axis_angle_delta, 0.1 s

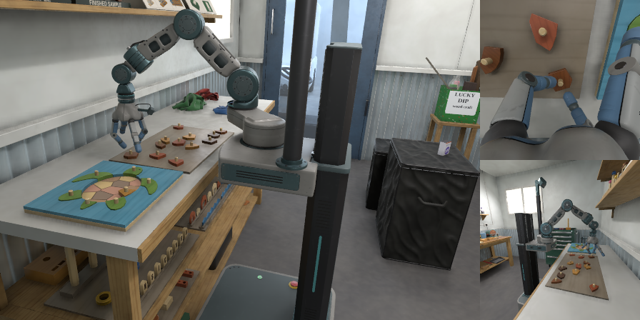R 576 -8 863, 0 0 -100, 68 73 0, 26, tips 0 -22 157, 124 0 139, 0 23 157, -124 0 138. Base. Camera -183 1101 1309, 26 -89 -36, -96 -29 3

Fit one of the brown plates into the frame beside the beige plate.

position: 0.0 0.1 -0.5; rotation: -0.37 -0.56 -0.74 0.2; gripper: 2.6; thumb: 0.0 0.1 0.0; index: 0.0 0.0 0.0; middle: 0.0 0.1 0.1; ring: 0.0 0.0 0.0
base: 0.0 0.0 0.0
